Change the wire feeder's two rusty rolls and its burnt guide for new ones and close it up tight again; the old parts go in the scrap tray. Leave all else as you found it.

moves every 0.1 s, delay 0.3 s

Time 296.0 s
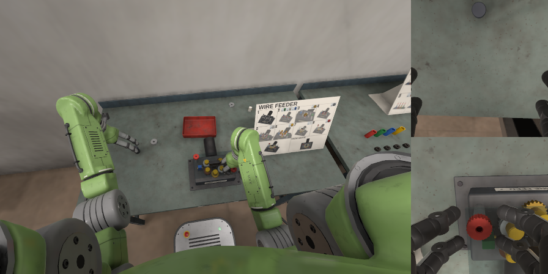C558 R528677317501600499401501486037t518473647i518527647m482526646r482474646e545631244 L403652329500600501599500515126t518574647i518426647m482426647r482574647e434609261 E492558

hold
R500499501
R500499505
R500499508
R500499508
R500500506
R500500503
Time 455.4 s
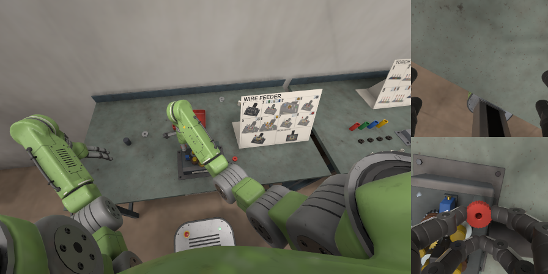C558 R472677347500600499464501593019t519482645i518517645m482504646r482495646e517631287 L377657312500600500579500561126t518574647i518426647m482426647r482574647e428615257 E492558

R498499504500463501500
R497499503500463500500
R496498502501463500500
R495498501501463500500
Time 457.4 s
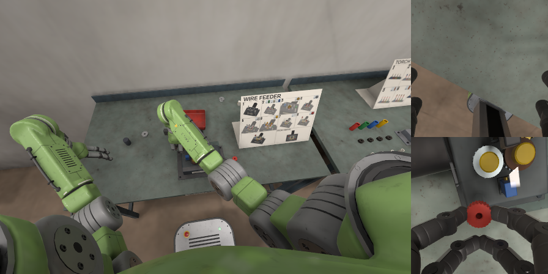C558 R464677346501600500501500400019t518482645i518517645m482504646r482495646e513622287 L377657312500600500579500561126t518574647i518426647m482426647r482574647e427615257 E492558

R502498494500462500500
R503498494500463500500
R504498494500463501500
R505498495500462501500
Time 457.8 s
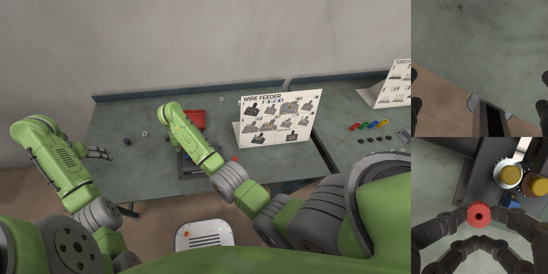C558 R465677344501600500554500416019t518482645i518517645m482504646r482495646e514622285 L377657312500600500579500561126t518574647i518426647m482426647r482574647e427615257 E492558

R505497495500462500500
R505498496500463500500
R506498498500463500500
R506498499500463500500
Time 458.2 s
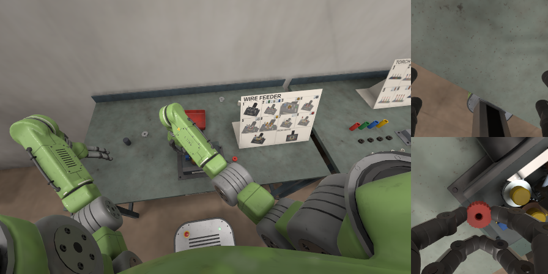C558 R466677342500600500591500458019t518482645i518517645m482504646r482495646e516621283 L377657312500600500579500561126t518574647i518426647m482426647r482574647e428615257 E492558

R506498500500462500500
R506498500501463500500
R507499500501463501500
R506498500500463501500
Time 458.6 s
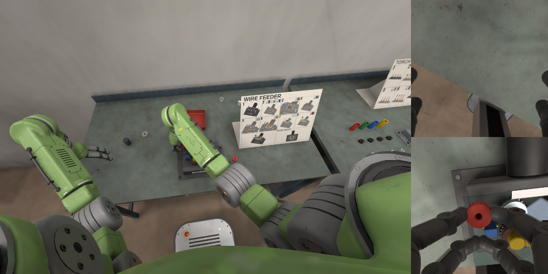C558 R468677342500600500599500512019t518482645i518517645m482504646r482495646e518619282 L377657312500600500579500561126t518574647i518426647m482426647r482574647e428615257 E492558

R506498500500464500500
R504498500500471500500
R503498499500479500500
R503498499500488500500
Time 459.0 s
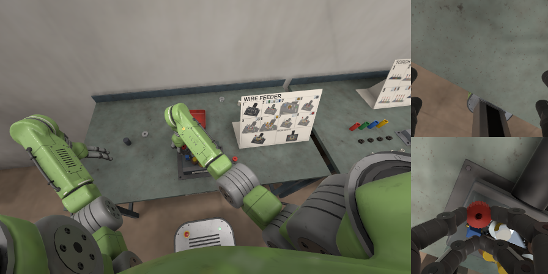C558 R471677342499600500578501563019t518482645i518517645m482504646r482495646e519618282 L377658312500600500579500561126t518574647i518426647m482426647r482574647e428615257 E492558

hold
hold
hold
hold
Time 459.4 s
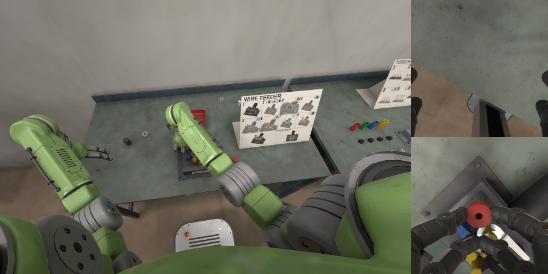C558 R472676343499600500553500585019t518482645i518517645m482504646r482495646e520616282 L377657312500600500579500561126t518574647i518426647m482426647r482574647e428615256 E492558

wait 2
R502499499500500500500 L502496498
hold
R502499498 L501498499
hold
Rt500520491i501468484m500468479r500532479
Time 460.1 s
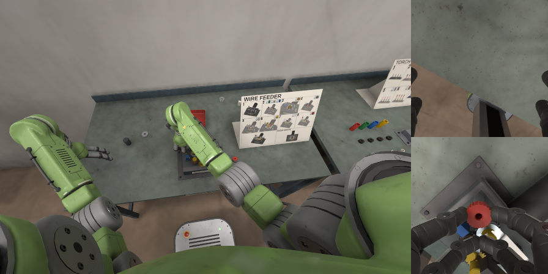C558 R472677343500600500552500585019t518482645i518517645m482504646r482495646e520616282 L377657312500600500579500561126t518574647i518426647m482426647r482574647e428615256 E492558

Rt500504499i500494499m500494498r500506498
R502498497500501500500t500499500i500501500m500501500r500499500
Rt500499500
Rt500498499i500501499m500501499r500499499
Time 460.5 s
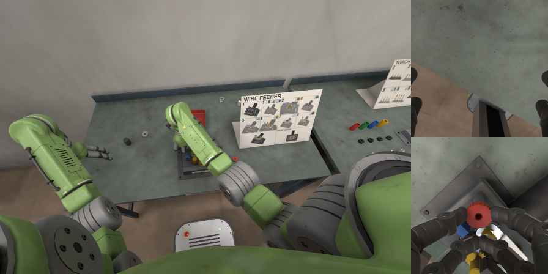C558 R472677343500600500552500585019t518482645i518517645m482504646r482495646e520616282 L377657312500600500579500561126t518574647i518426647m482426647r482574647e428615257 E492558

R501500499i500501499m500501499r500499499
Rt500492501i500506500m500509500r500491500
Rt500491501i500509500m500516500r500484500
R501499499t500494501i500507500m500517500r500484500
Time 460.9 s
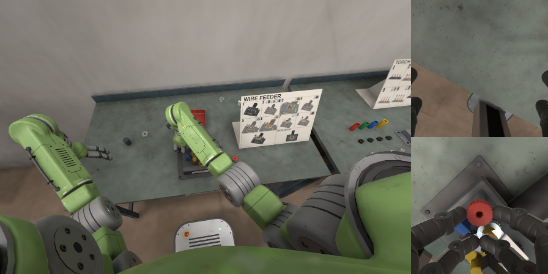C558 R472676343500600500553500585026t518479645i518521646m482507647r482492647e519616282 L377657312500600500579500561126t518574647i518426647m482426647r482574647e428615257 E492558

Rt500499501i500502501r500489500
Rt500502501i500498501
Rt500503500
R501500499500503501500t500502500i500498500
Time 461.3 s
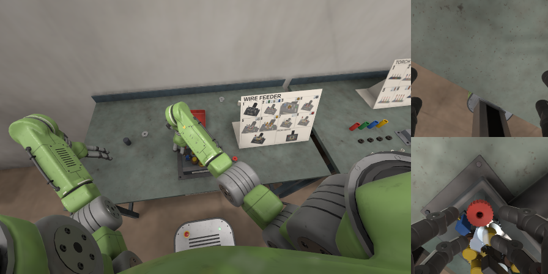C558 R471676343500600500553500585041t518471646i518528646m482522646r482478646e519616283 L377657312500600500579500561126t518574647i518426647m482426647r482574647e428615257 E492558

R500499498500510500500
R500499497500519500500
R498499496500528500500
R497500496500535500500
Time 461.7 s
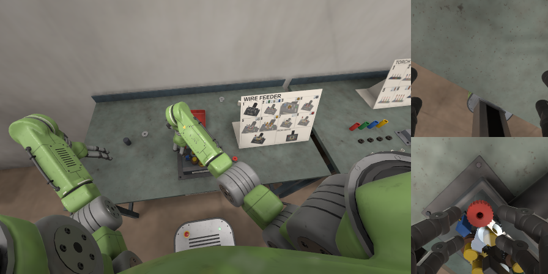C558 R471676343499600500556501583036t518474646i518526647m482526646r482474646e519616282 L377657312500600500579500561126t518574647i518426647m482426647r482574647e428615257 E492558

R496500496501537500500
R496500496501537500500
R496500496500537500500
R495499498500537500500
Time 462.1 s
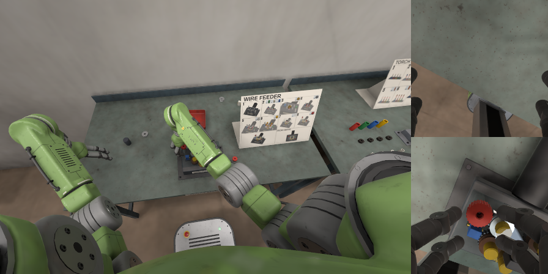C558 R470676342500600500586500551036t518474647i518526647m482526646r482474646e519618282 L377657312500600500579500561126t518574647i518426647m482426647r482574647e428615257 E492558

R495499500500537500500
R496499500500537501500
R496499500500537501500
R497499501500536500500
